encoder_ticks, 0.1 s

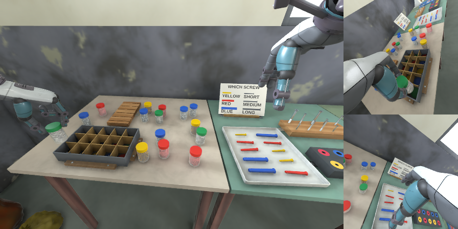R joints 139 47 -73 121 75 -97 70, 670 -116 306, 0 0 -100, 100 0 0, 119, tips 21 -14 152, 30 130 154, 6 130 155. L joints -37 71 90 120 106 -72 -21, 487 547 158, -1 0 -100, -85 53 0, 23, tips 22 -28 153, 22 -86 155, 9 -55 79. Torso joints 285. Camera 261 29 454, 79 27 -55, 32 -95 0
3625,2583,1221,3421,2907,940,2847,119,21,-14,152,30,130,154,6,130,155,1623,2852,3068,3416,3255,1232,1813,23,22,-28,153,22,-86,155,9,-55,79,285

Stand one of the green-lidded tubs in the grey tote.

3626,2583,1221,3421,2907,939,2847,119,21,-14,152,30,130,154,6,130,155,1621,2852,3062,3416,3251,1237,1812,7,23,-46,149,25,-67,150,9,-55,78,285
